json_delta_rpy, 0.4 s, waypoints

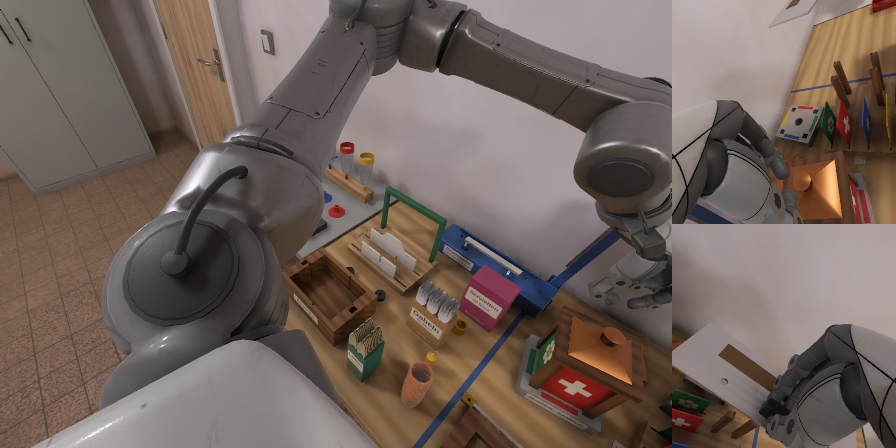R 572 -232 383, 0 0 -100, 100 -9 0, 7, tips 17 39 134, 25 62 135, 6 62 135, -11 47 60. L 562 61 294, -4 0 -100, -73 68 3, 4, tips 17 -36 123, 19 -65 124, 7 -47 80, -11 -43 71. Base. Head 57 43. Camera 102 73 665, 40 62 -68, 84 -54 0

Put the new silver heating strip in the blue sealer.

{"right": {"position": {"x": -0.8, "y": -0.7, "z": 0.6}, "rotation": {"roll": 0.1, "pitch": -0.1, "yaw": 0.0}, "grip": 0.00, "thumb": {"thumb_x": -3.0, "thumb_y": 15.0, "thumb_z": -5.0}, "index": {"index_x": -1.4, "index_y": -8.5, "index_z": -3.1}, "middle": {"middle_x": 0.2, "middle_y": -7.1, "middle_z": -3.1}, "ring": {"ring_x": 0.0, "ring_y": 0.1, "ring_z": 0.0}}, "left": {"position": {"x": -0.7, "y": -0.6, "z": 0.5}, "rotation": {"roll": 0.1, "pitch": 0.0, "yaw": 0.0}, "grip": 0.04, "thumb": {"thumb_x": 0.4, "thumb_y": -0.1, "thumb_z": -0.7}, "index": {"index_x": 0.1, "index_y": 0.0, "index_z": -0.7}, "middle": {"middle_x": 0.0, "middle_y": -0.1, "middle_z": 0.2}, "ring": {"ring_x": 0.0, "ring_y": 0.0, "ring_z": 0.1}}, "base": {"forward": -16.9, "left": 55.1, "turn_left": 4.2}, "head": {"pan": -0.1, "tilt": 0.0}}
